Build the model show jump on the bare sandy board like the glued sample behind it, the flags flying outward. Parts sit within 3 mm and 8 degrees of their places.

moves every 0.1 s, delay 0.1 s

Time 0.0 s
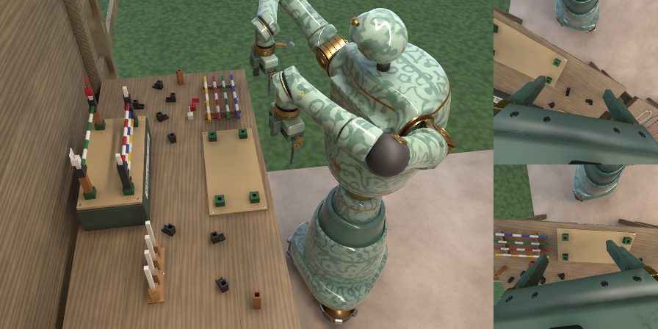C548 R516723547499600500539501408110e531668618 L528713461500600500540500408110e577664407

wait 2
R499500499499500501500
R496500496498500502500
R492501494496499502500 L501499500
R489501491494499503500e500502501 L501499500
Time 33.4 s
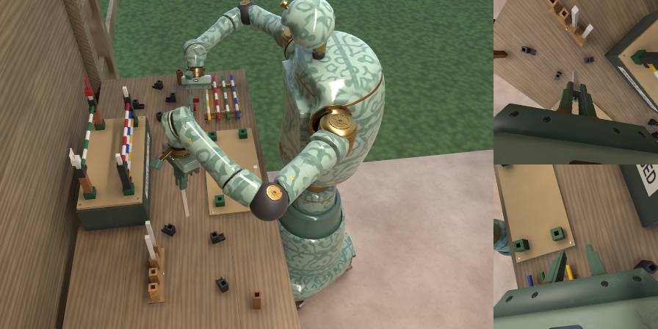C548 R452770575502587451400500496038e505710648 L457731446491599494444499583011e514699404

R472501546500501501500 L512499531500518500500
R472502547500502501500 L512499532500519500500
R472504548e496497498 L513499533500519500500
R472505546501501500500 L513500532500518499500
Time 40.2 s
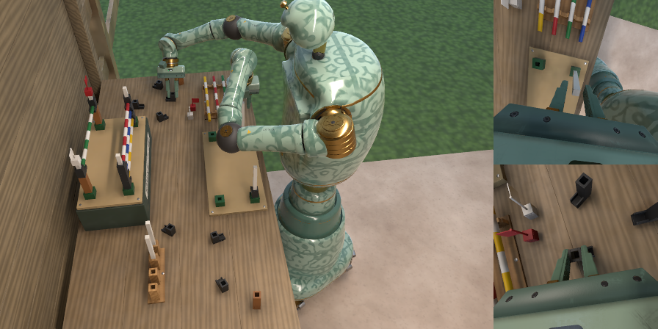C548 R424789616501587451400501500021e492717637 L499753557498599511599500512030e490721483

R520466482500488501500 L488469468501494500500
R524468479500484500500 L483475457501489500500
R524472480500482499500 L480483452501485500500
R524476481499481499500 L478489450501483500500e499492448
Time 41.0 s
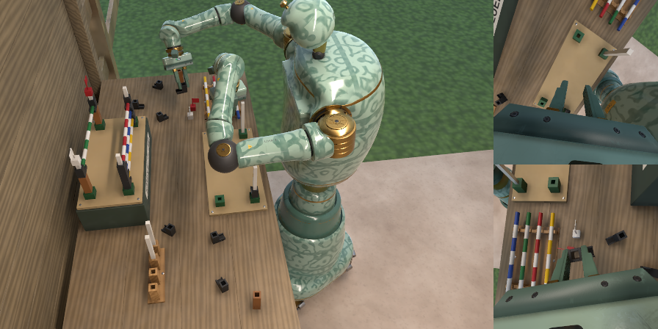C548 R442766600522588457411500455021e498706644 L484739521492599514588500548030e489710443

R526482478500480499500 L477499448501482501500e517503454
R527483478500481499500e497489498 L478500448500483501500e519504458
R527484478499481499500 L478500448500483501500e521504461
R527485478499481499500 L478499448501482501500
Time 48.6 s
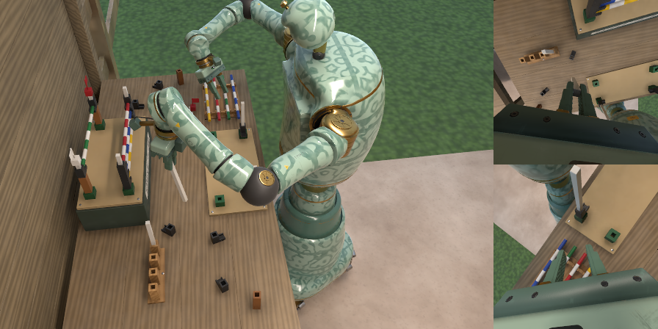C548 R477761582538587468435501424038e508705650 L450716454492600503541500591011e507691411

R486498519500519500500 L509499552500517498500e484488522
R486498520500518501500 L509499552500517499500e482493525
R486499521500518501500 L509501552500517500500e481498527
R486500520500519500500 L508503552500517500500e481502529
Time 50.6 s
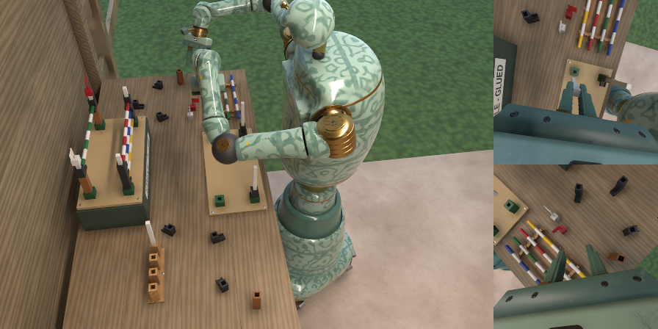C548 R446762628475587458413500550038e531704660 L469743548496596528599500513011e488722469

R486503523500519500500
R486505522500519500500
R486506522501519500500
R486508522501518500500
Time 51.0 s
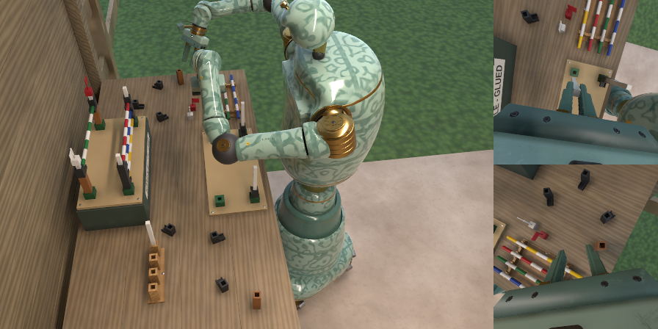C548 R440763639464587467432500573038e531704660 L470743548496596528599500513011e488722470

R486513523500517501500
R485518523500516501500
R487518516500510500500
R491516507501504500500
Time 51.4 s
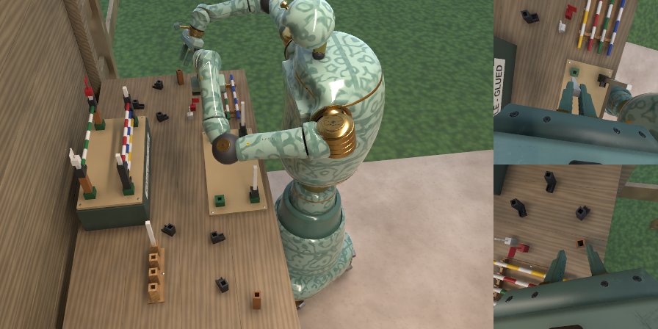C548 R433771649457587477452499588038e527706659 L470743548496596528599500513011e488722470

R496509502
hold
hold
R500499500
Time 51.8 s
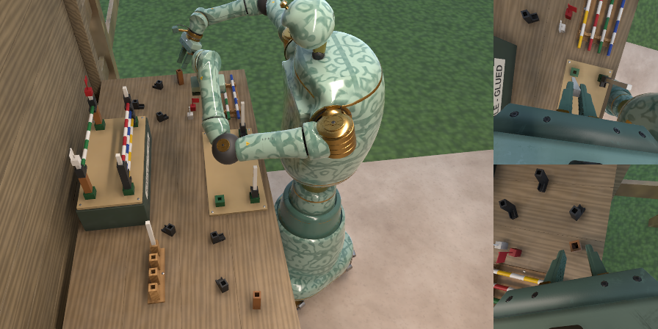C548 R432773649456587478453498588038e526707658 L470743548496596528599500513011e488722470

hold
L500500499
hold
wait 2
L501504509
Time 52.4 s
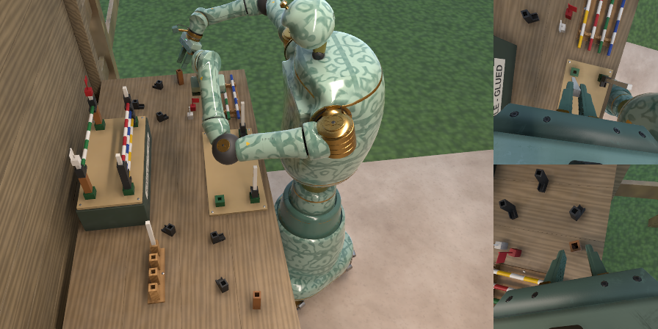C548 R431773649456587478453498588038e526707658 L469743548496596528599500513011e488722470

L501508517500501500500
L501512516
L501513509
L500510502
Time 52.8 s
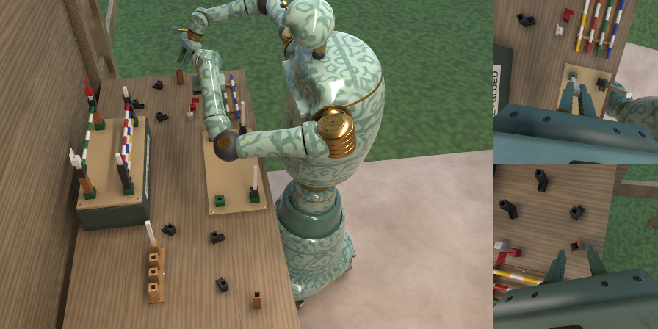C548 R431773650456587478453498588038e526707658 L470748554497596528599500512011e489725475

L500506500
L500504500
L501504500
hold
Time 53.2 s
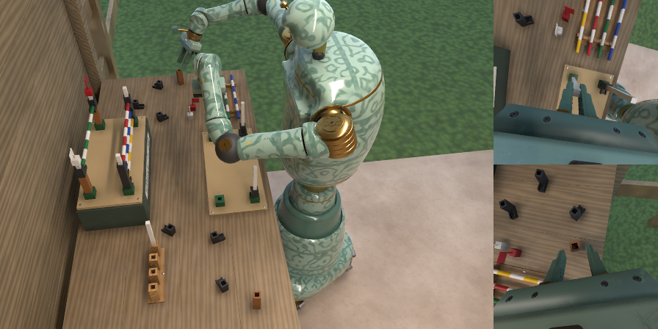C548 R431773650456587478453498588038e526707658 L469751554496596528599500512011e490727475

hold
hold
R500505498 L500505500
R498511496 L500511500
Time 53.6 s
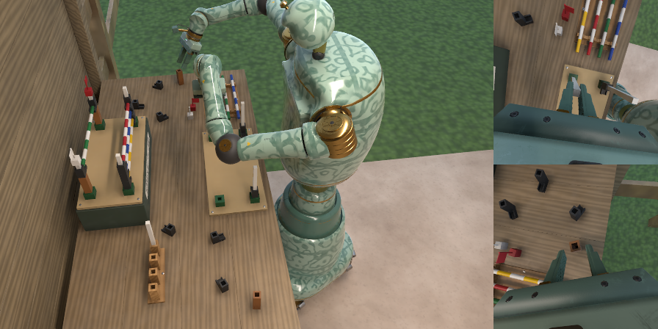C548 R431773649456587478453498588038e525707658 L470751554496596528599500512011e490728475

R494516495499499500500 L500512500
R492519494e485503495 L501510500
R493516495
R495510497 L501501499
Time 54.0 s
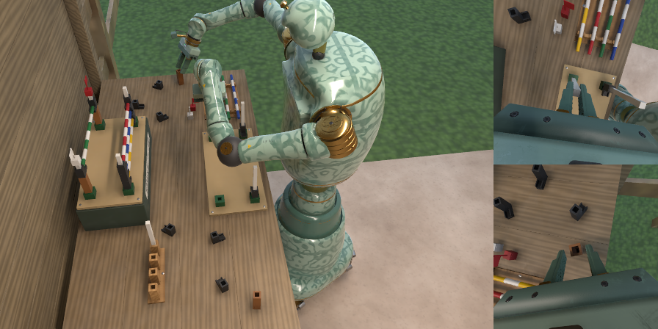C548 R429781647457587477452499587038e520708656 L469756554496596528599500512011e491731475

R498505498
R500501499
hold
R501499500500500500475 L500500500500500500519
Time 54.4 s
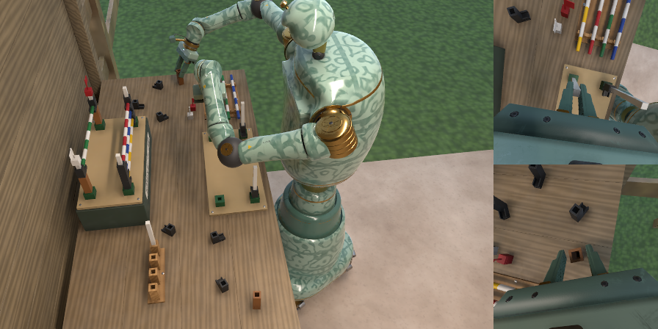C548 R428783647456587477452499588038e519709656 L470756554496596528599500512011e491731475

hold
hold
hold
R500498500 L501497499
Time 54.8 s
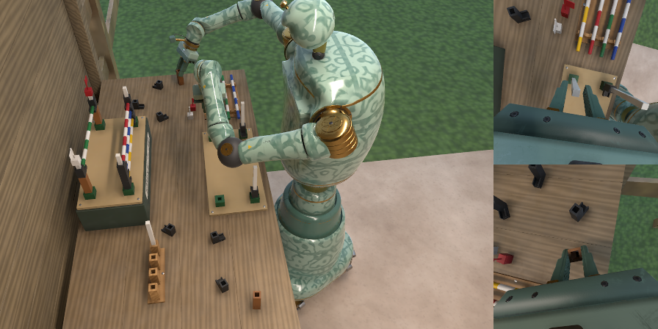C548 R428783647456587477452499587022e519709656 L469756554496596528599500512030e491731475

R500489499 L501489497
R502479496500499500500 L500480492500499500500
R509473483500495500500 L496476477500497501500
R515470469500491500500 L492476463499494500500e494487469
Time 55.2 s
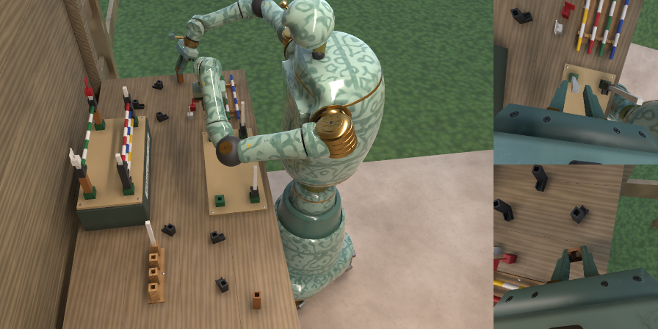C548 R428777645457587476450499587022e522707657 L469751552496596528599500513030e489726470

R518470459500486500500 L489481454499488499500e495486463
R520473456500482500500 L486487451498483499500e497485459
R521476456500481500500 L485490451498482499500e500486459
R521477456500481499500 L486491451498481499500e503486461
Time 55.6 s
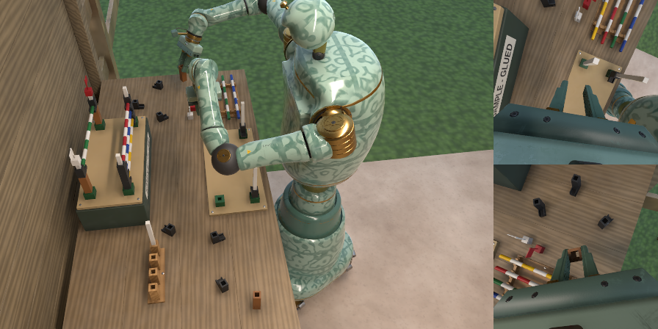C548 R436765628462587468433498574022e527705659 L464743532491596525595500532030e488721453

R522477455499481499500 L486493451497481499500e505487463
R522477455499480500500 L486494451497481499500
R522478455500480500500 L486494451498481498500
R522478455500481499500 L486494451498482498500
